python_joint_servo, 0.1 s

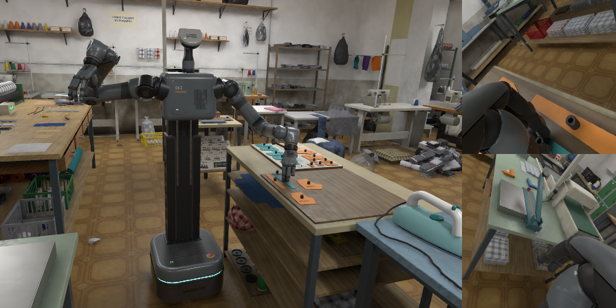R joints -37 69 73 139 77 -102 49, 331 -490 399, 0 0 -100, 82 -57 0, 96, tips 17 -13 122, 29 106 123, 6 107 125, -18 107 121. L joints -2 43 -1 106 55 -64 -18, 527 369 30, 0 -1 -100, -89 46 -1, 6, tips 17 -34 124, 24 -57 125, 6 -57 125, -13 -40 66. Torso joints 711. Base. Camera 1869 -411 583, -90 33 -28, 34 94 4
right.servo_j([-0.650, 1.205, 1.273, 2.423, 1.336, -1.788, 0.856])
right.gripper.move(0.096)
right.move_thumb(0.017, -0.013, 0.122)
right.move_index(0.029, 0.106, 0.123)
right.move_middle(0.006, 0.107, 0.125)
right.move_ring(-0.018, 0.107, 0.121)
left.servo_j([-0.033, 0.745, -0.010, 1.851, 0.957, -1.116, -0.311])
left.gripper.move(0.006)
left.move_thumb(0.017, -0.034, 0.124)
left.move_index(0.024, -0.057, 0.125)
left.move_middle(0.006, -0.057, 0.125)
left.move_ring(-0.013, -0.040, 0.066)
torso.move(0.711)
base.move(0.000, 0.000, 0.000)

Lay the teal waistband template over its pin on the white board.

left.servo_j([-0.032, 0.751, -0.004, 1.863, 0.961, -1.128, -0.303])
left.gripper.move(0.000)
left.move_thumb(0.018, -0.042, 0.121)
left.move_index(0.024, -0.054, 0.123)
left.move_middle(0.006, -0.054, 0.123)
left.move_ring(-0.013, -0.040, 0.063)
